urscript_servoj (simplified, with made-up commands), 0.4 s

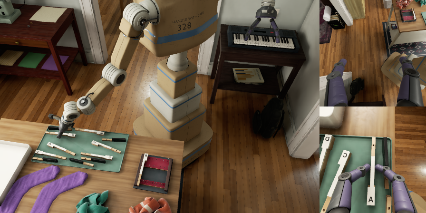R joints -1 24 76 51 31 -54 119, -54 -749 21, -34 -36 -87, -73 69 0, 10, tips 0 -14 146, 0 13 147. L joints -12 135 22 142 -25 7 -144, 340 235 430, 42 -40 -82, -74 -67 -5, 126, tips 0 75 146, 0 -74 147. Torso joints 538. Base. Camera 891 -795 1149, -52 39 -76, 60 80 0
right: servoj([-0.0117, 0.4270, 1.3259, 0.8866, 0.5367, -0.9389, 2.0782])
right: rq_move(234)
right: set_thumb([0.000, -0.014, 0.146])
right: set_index([0.000, 0.013, 0.147])
left: servoj([-0.2055, 2.3565, 0.3766, 2.4834, -0.4404, 0.1165, -2.5201])
left: rq_move(0)
left: set_thumb([0.000, 0.075, 0.146])
left: set_index([0.000, -0.074, 0.147])
set_torso([0.538])
set_base([0.000, 0.000, 0.0000])

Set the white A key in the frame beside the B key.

right: rq_move(255)
right: set_thumb([0.000, -0.003, 0.142])
right: set_index([0.000, -0.004, 0.140])
set_base([0.000, 0.000, 0.0001])
